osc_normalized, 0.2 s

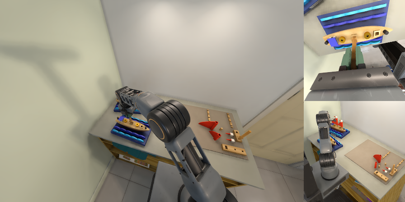R 375 451 999, 0 0 -100, -8 -100 0, 11. Base. Camera 18 189 1555, 67 19 -71, 27 -96 0

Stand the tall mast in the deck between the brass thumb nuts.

[0.000, 0.000, -0.006, 0.000, 0.000, 0.000, 0.53, 0.000, 0.000, 0.000]
